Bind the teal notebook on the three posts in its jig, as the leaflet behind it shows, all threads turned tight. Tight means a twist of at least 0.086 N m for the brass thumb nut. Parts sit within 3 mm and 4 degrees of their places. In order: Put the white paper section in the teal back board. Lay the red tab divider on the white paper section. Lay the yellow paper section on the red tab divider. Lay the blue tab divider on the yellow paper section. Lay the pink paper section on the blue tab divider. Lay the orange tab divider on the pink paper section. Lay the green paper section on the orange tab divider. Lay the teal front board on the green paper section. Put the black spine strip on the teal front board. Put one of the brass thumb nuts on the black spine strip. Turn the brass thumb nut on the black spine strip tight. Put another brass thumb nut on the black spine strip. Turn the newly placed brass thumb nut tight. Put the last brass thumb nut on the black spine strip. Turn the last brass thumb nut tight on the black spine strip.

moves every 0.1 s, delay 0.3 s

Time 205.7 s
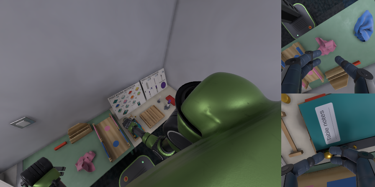C550 R469752345501600500550499413011t500483630i512510631m488512631e534659277 L377682252500600500400500495032t500525645i512476647m488476647e456658202 E461550

Rt500504498
R500500500500504500500t500504498
R500500499500517500500i500496497m500494497
R500500499500532500500
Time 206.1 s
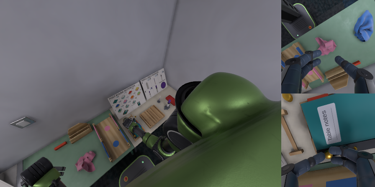C550 R468752345500600500550500414009t500486629i512510631m488512631e534659277 L376682252500600500400500495032t500525645i512476647m488476647e456658202 E461550

R500500500500545500500
R501500500500558500500
R501499500501569500500
R501499500501577499500
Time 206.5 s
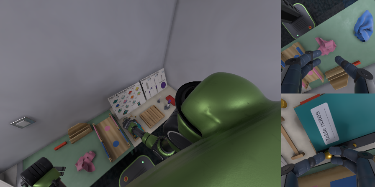C550 R468752345500600499527499404008t500485629i512510630m488512630e533659278 L376682252500600500400500495032t500525645i512476647m488476647e456658202 E461550

R501499500501581499500
R501499500501582499500
R501499500500582499500
R501499500500582498500
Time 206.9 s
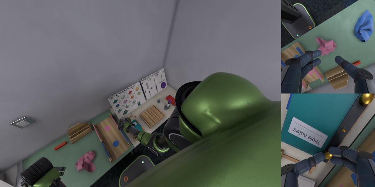C550 R469752345499600499452499412008t500485629i512510630m488512630e523657285 L377682252500600500400500495032t500525645i512476647m488476647e456658202 E461550

R502499500499583498500
R502499500499583499500
R502499500499583499500
R502499499499582499500
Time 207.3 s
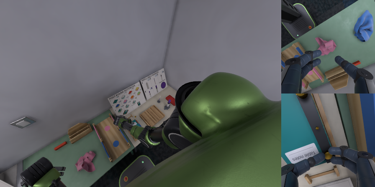C550 R468752345499600501402499482008t500485629i512510630m488512630e511653295 L377682252500600500400500495032t500525645i512476647m488476647e456658202 E461550

R502499499498582499500
R502499499498583500500
R502499499498583500500
R502499499498583501500
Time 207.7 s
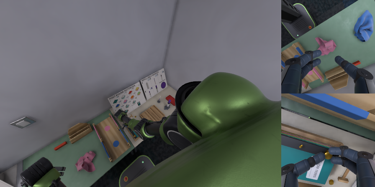C550 R469752345499600502424498565008t500485629i512510630m488512630e507649304 L377682251500600500400500495032t500525645i512476647m488476647e457658201 E461550

R501499499499583501500
R501499499499583501500i500497499m500494497
R501499498499583501500
R501499498499583501500
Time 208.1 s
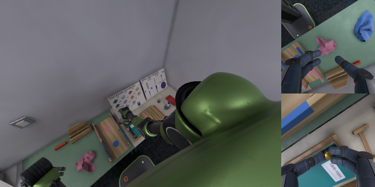C550 R469752345500600501503499600008t500485629i512510630m488512630e515651303 L377682251500600500400500495032t500525645i512476647m488476647e457658201 E461550

R500499498499583502500
R500499499499583502500
R500499499500582502500
R500499499500574502500
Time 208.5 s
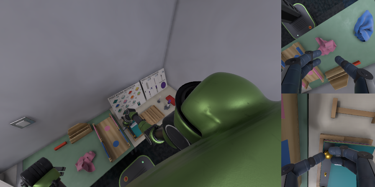C550 R468752345502600501580498561008t500485629i512509631m488512631e525656292 L377682251500600500400500495032t500525645i512476647m488476647e456658201 E461550

R500499499501565501500
R500499499501556501500i500498499
R500499499501532502500t500502499i500499499m500497498
R500499499501500502500t500499500i500501500m500501500
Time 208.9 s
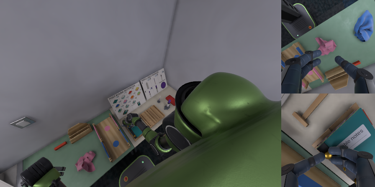C550 R469752345502600499598498483008t500485629i512509631m488512631e532658281 L377682252500600500400500495032t500525645i512476647m488476647e456658202 E461550

R499499499501472502500t500498500i500502500m500502500
R500499499500451500500t500497500i500503500m500503500
R500500499500437500500t500496500i500504500m500504500
R499499499500427501500
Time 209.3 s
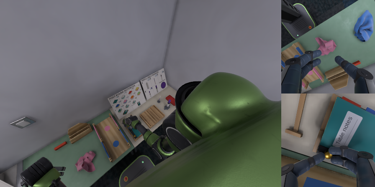C550 R468752345501600500594499467011t500484629i512510631m488512631e534659279 L377682252500600500400500495032t500525645i512476647m488476647e456658202 E461550

R499498499500421501500
R499497499499418501500t500501500i500504500m500502500
R500497499499418500500
R501498499498418500500
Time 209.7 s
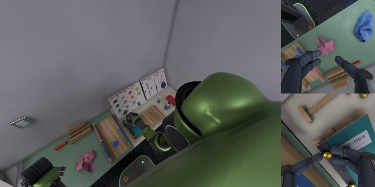C550 R468753345501600501593499538018t500480630i512514631m488516631e528657287 L377682252500600500400500495032t500525645i512476647m488476647e456658202 E461550

R501498499498418499500
R502498499499418499500
R502498499499418499500
R502498499500418499500
